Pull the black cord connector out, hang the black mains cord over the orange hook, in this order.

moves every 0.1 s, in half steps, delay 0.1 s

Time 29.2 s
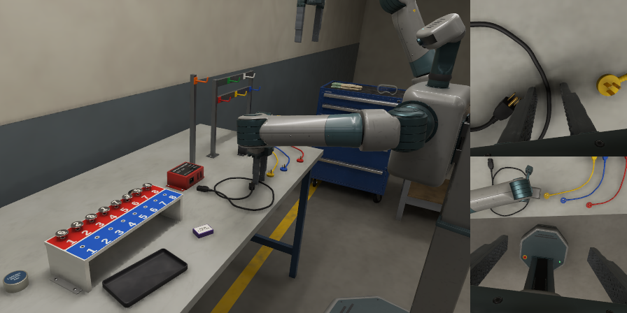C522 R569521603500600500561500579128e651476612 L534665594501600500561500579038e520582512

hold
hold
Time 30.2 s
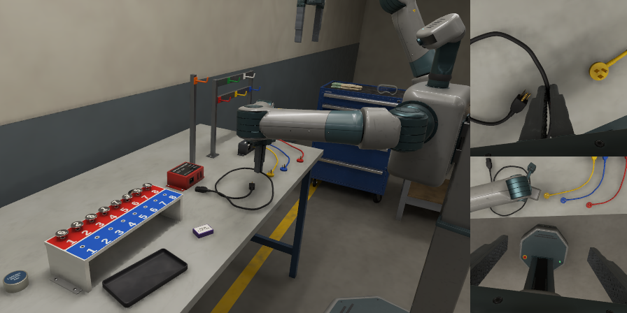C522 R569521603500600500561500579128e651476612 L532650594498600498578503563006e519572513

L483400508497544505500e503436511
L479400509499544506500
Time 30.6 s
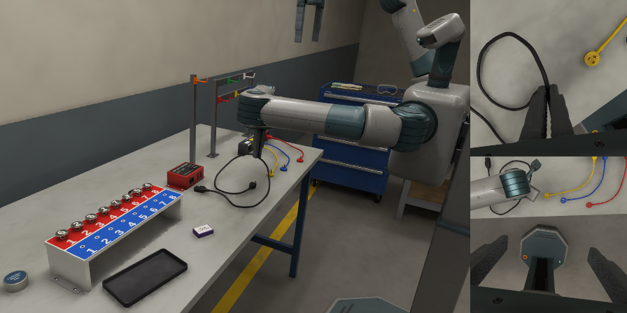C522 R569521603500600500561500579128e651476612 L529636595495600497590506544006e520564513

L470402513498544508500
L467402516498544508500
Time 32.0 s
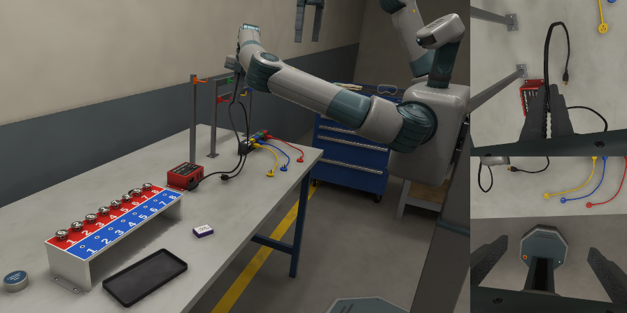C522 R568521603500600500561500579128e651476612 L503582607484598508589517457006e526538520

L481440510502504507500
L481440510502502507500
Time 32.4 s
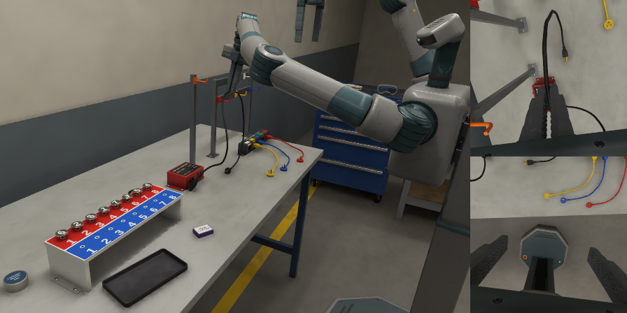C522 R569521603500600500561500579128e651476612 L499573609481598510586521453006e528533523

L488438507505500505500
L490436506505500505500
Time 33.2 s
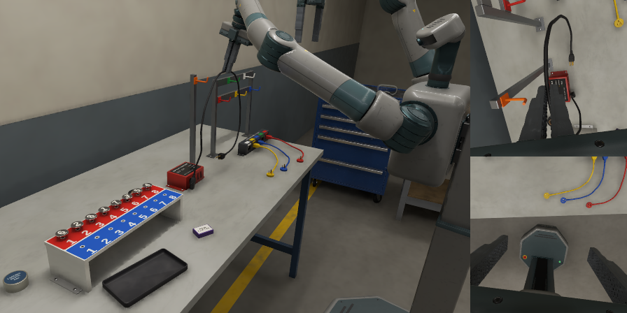C522 R569521603500600500561500579128e651476612 L494553611476596513584528454006e535523528

L495450503503500505500
hold
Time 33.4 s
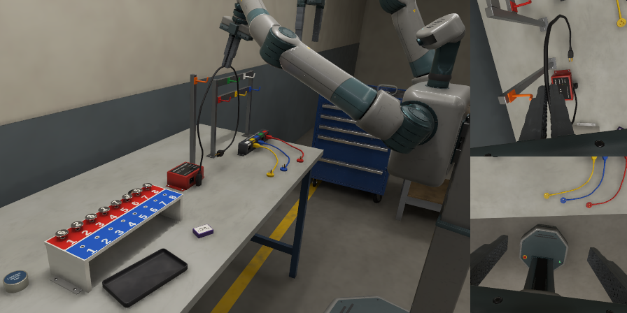C522 R569521603500600500561500579128e651476612 L493548612474595514584530454006e537520529

hold
hold
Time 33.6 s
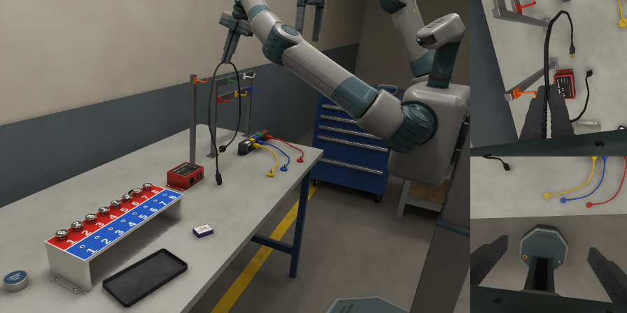C522 R569521603500600500561500579128e651476612 L492545612473595515584531455006e538519531

hold
L505496497
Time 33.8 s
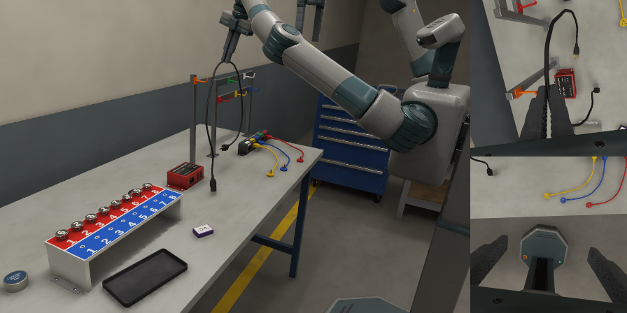C522 R569521603500600500561500579128e651476612 L492544612473595515583531455006e538519531

hold
L504496499
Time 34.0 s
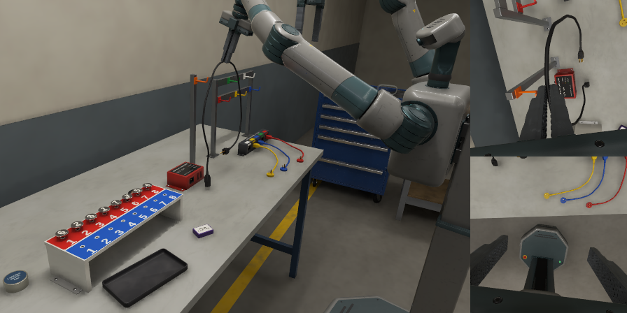C522 R569521603500600500561500579128e651476612 L492545612473595515583531455006e538519531

L492498506501500502500
L475502516504498507500
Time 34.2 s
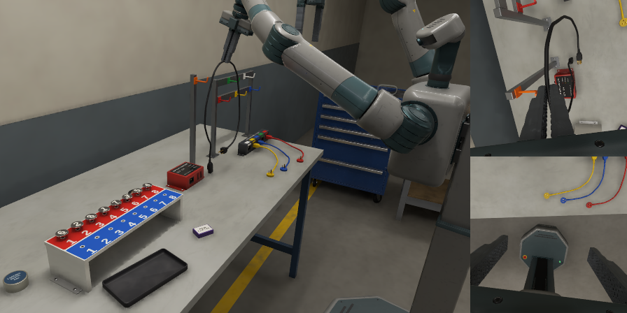C522 R569521603500600500561500579128e651476612 L492544612473595515583531455006e538519530

L454506528505498512500
L437510536509498515500
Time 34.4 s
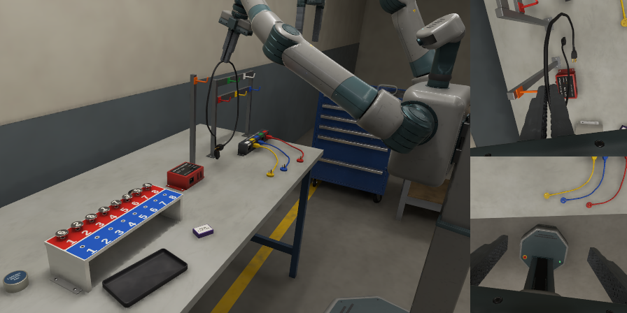C522 R569521603500600500561500579128e651476612 L491544613472595516583532455006e539519531

L432516539508498517500
L431522538510498519500
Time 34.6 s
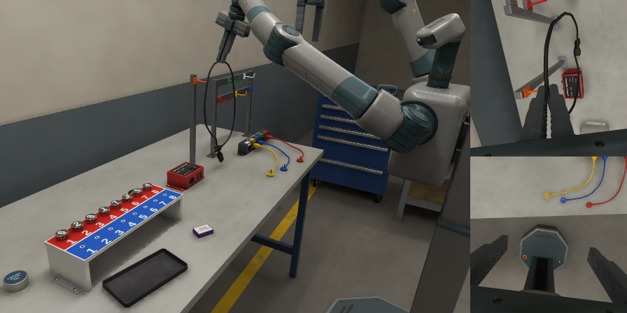C522 R569521603500600500561500579128e651476612 L486545615469593517582536456006e540520534

L442532533508498517500
L457540524507498514500e491530510
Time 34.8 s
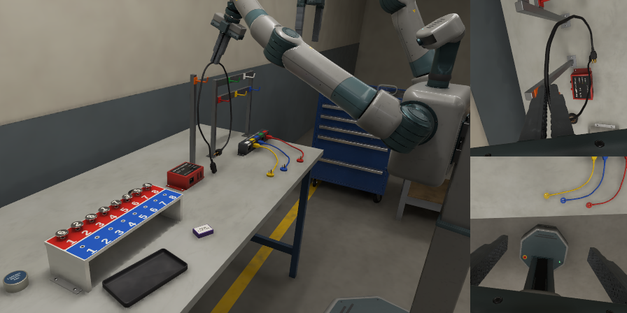C522 R569521603500600500561500579128e651476612 L480547619465592519581540457006e540522537

L471550515506500510500e481532493
L485556509504500509500e472532479
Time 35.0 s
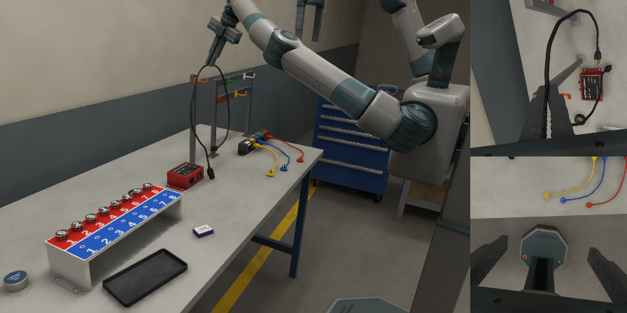C522 R569521603500600500561500579128e651476612 L475551621461590521580544459006e539524538

L495556505504500507500
L500554502505500505500
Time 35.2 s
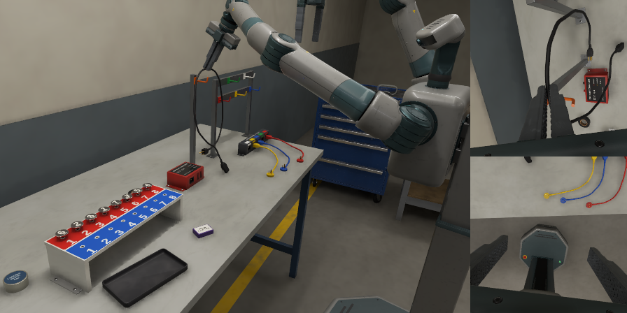C522 R569521603500600500561500579128e651477612 L473555622458588522578547459006e537526536

L502540500503500503500
hold
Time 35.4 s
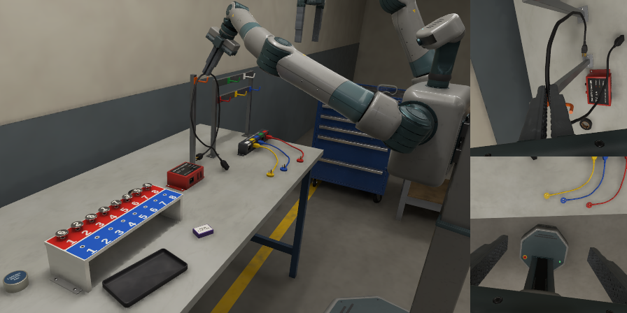C522 R569521603500600500561500579128e651476612 L473560622456587522577549460006e534529533

hold
L504498499
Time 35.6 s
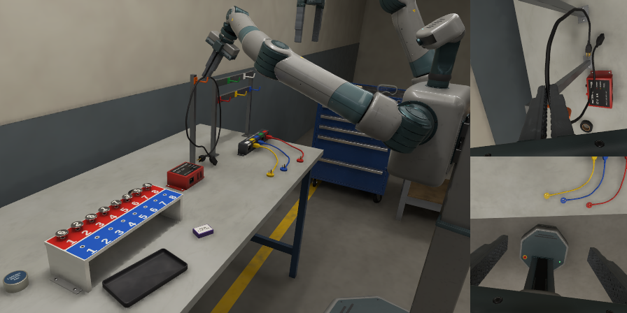C522 R568521603500600500561500579128e651476612 L473563622456587523577550460006e533530531

hold
hold
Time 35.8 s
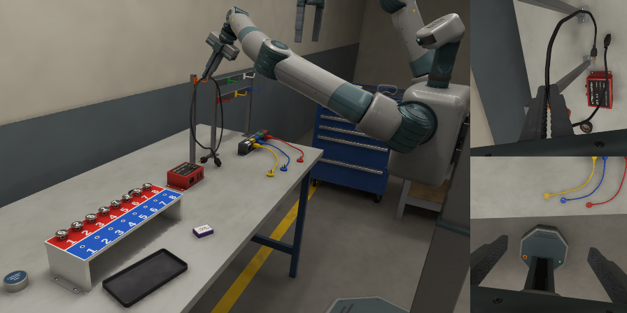C522 R569521603500600500561500579128e651476612 L473563622456587523577550460006e533531531

hold
hold
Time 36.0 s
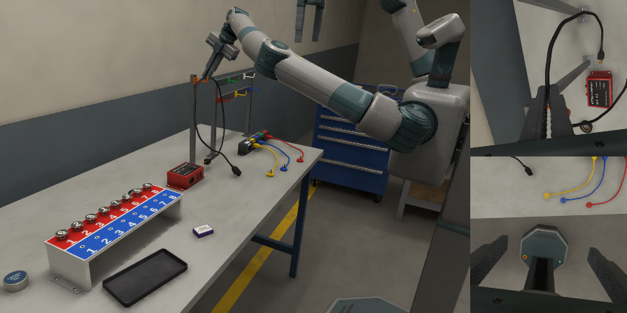C522 R569521603500600500561500579128e651476612 L473563622456587523577550460006e533531531

hold
L503498497
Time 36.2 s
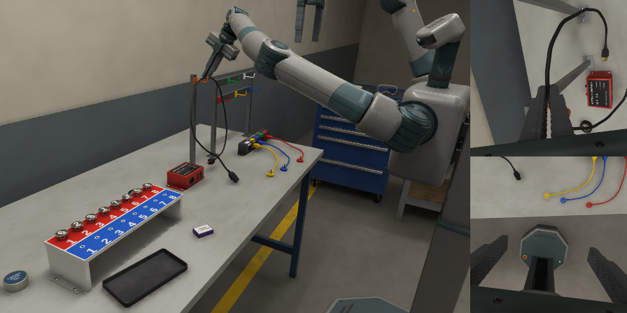C522 R569521603500600500561500579128e651476612 L473563622456587523577550460006e533531531

hold
hold
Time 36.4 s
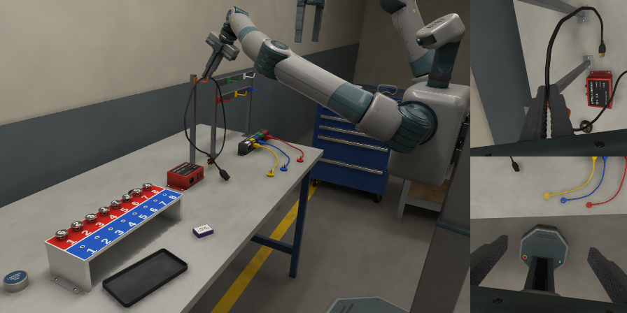C522 R569521603500600500561500579128e651476612 L473563622456587523577550460006e533531531

L504496499
hold
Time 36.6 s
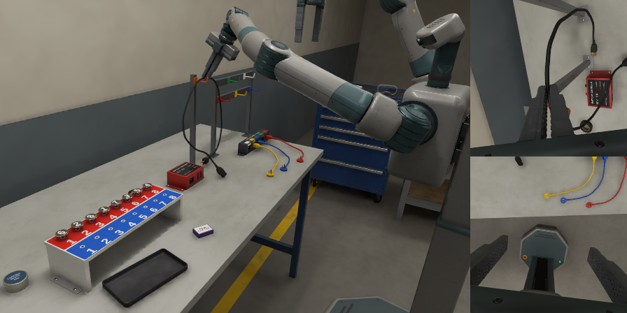C522 R569521603500600500561500579128e651476612 L473563622456587523577550460006e533531531

hold
hold
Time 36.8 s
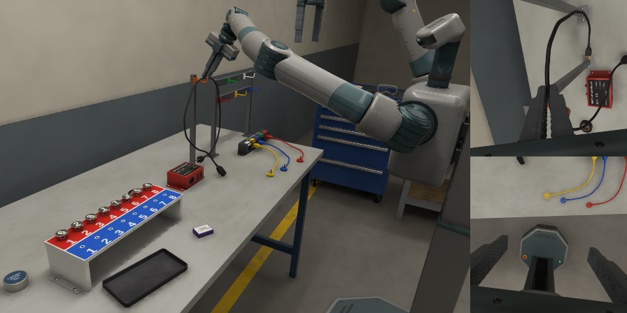C522 R569521603500600500561500579128e651476612 L473563622456587523577550460006e533531531

L504498499500500500540
L504498499500500500540
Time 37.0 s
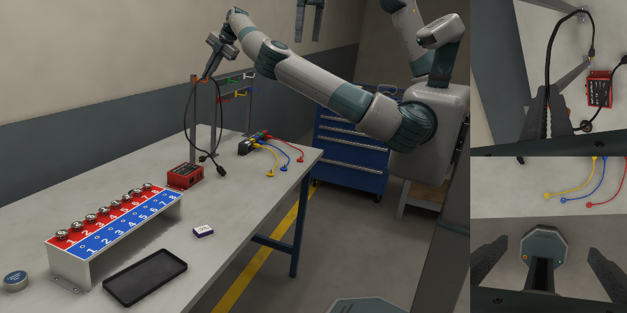C522 R569521603500600500561500579128e651476612 L473563622456587523577550460006e533531531

L504498499500500500540
L504498499500500500511
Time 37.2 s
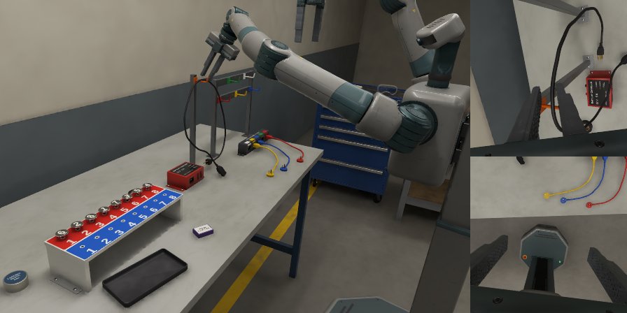C522 R569521603500600500561500579128e651476612 L473563622456587523577550460039e533531531

hold
hold
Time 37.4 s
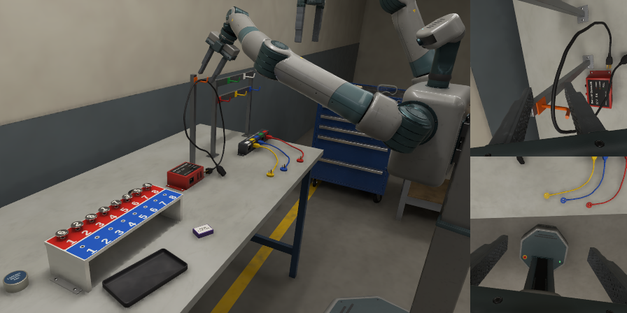C522 R569521603500600500561500579128e651476612 L473563622456587523577549460050e533531531

L502488499
L502470499
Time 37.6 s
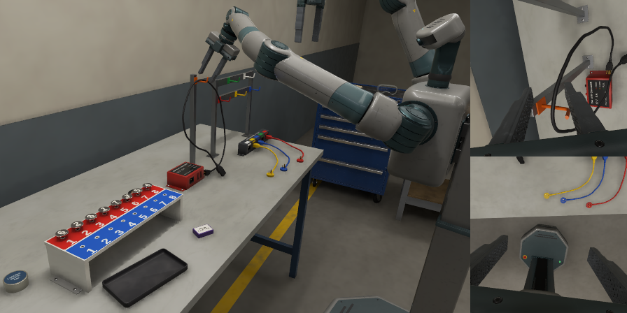C522 R569521603500600500561500579128e651476612 L473563622456587523577549460050e533531531

L504442499500500502500
L511418499
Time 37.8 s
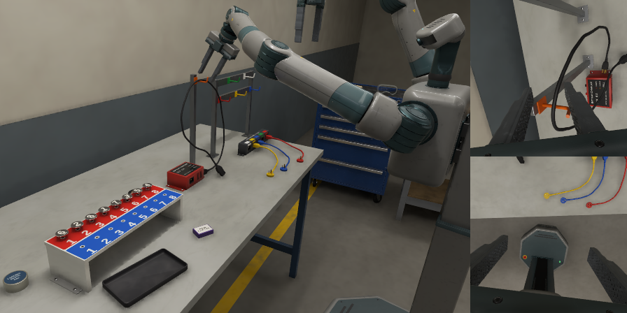C522 R569521603500600500561500579128e651476612 L473562622456587523577549460050e533530531

L525406490
L547406479
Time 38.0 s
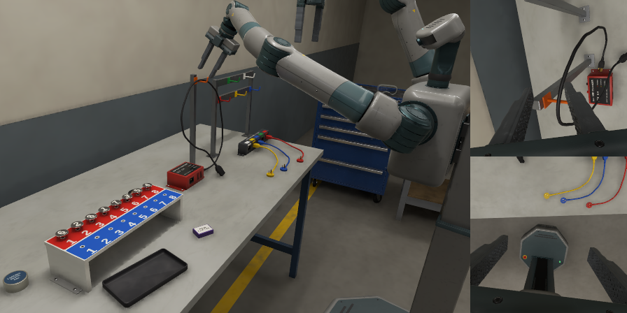C522 R568521603500600500561500579128e651476612 L473556622456587523577550460050e535527533

L571420462e508454461
L590436453e497456437
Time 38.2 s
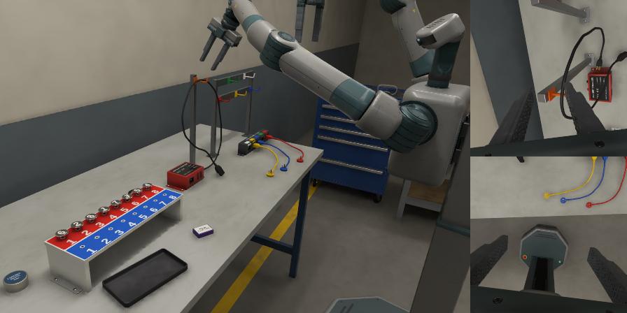C522 R569521603500600500561500579128e651476612 L475548621456587523577550460050e537523534

L591454449
L581468457500500500500
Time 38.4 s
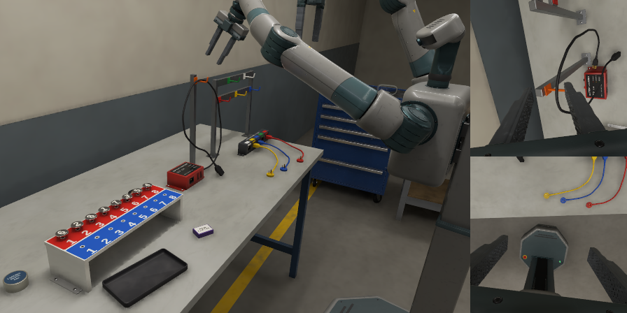C522 R569521603500600500561500579128e651476612 L482542618455586523577550460050e537519528

L557480469
hold
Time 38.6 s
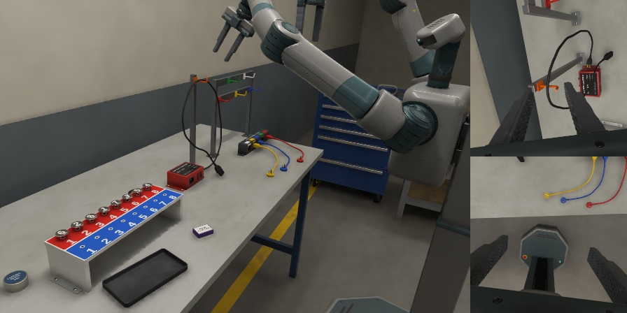C522 R569521603500600500561500579128e651476612 L489539614455586523576551460050e536517523

L516496494
hold
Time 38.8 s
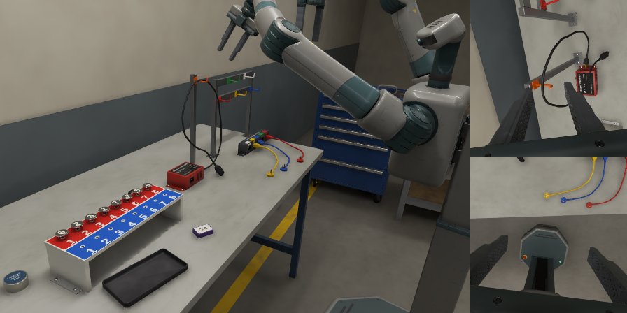C522 R569521603500600500561500579128e651476612 L492538612455586523576551460050e536516520

hold
hold
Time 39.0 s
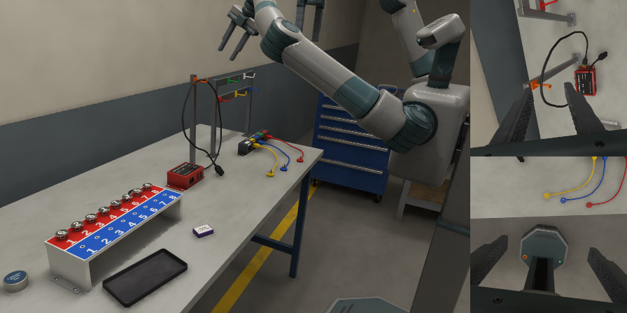C522 R569521603500600500561500579128e651476612 L493538612455586523577550460050e536516520

hold
hold
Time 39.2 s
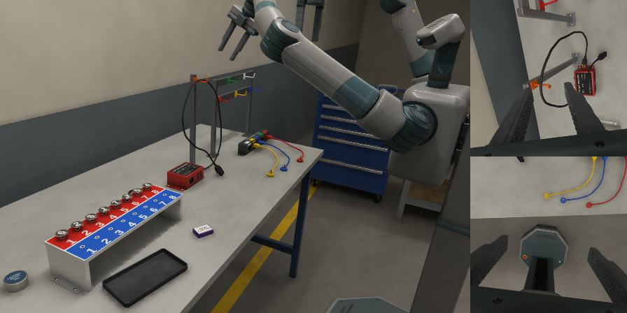C522 R569521603500600500561500579128e651476612 L493538612455586523577550460050e536516520

hold
hold
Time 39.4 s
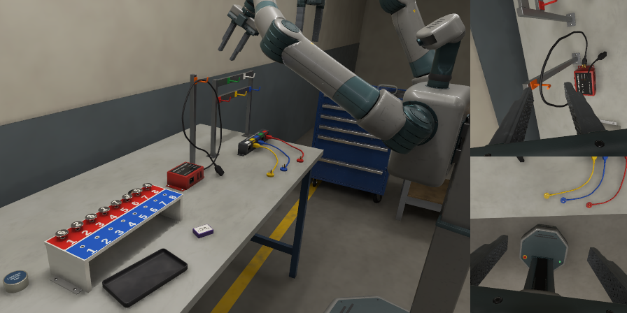C522 R569521603500600500561500579128e651476612 L493538611455586523577550460050e536516520

hold
hold
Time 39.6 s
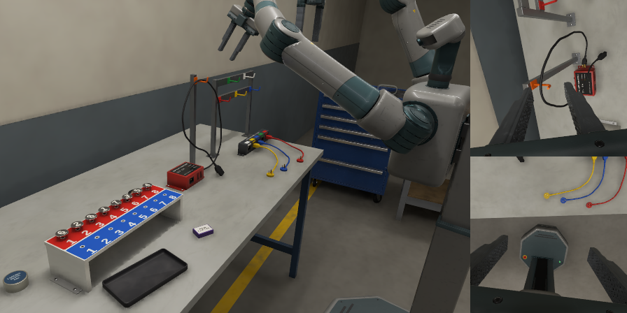C522 R569521603500600500561500579128e651476612 L493538612455586523577550460050e536516520

hold
hold
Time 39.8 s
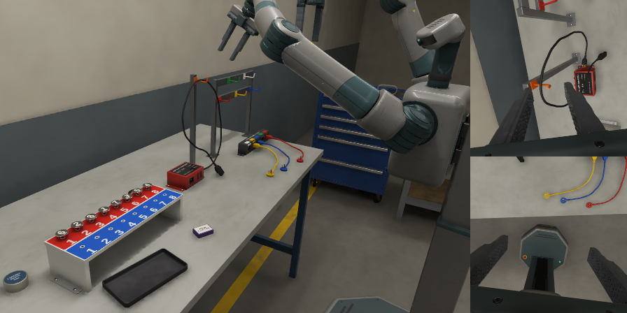C522 R569521603500600500561500579128e651476612 L493538612455586523577550460050e536516520

hold
hold
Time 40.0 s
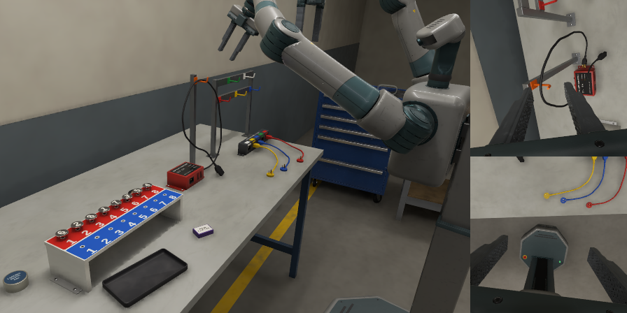C522 R569521603500600500561500579128e651476612 L493538612455586523577550460050e536516520

done
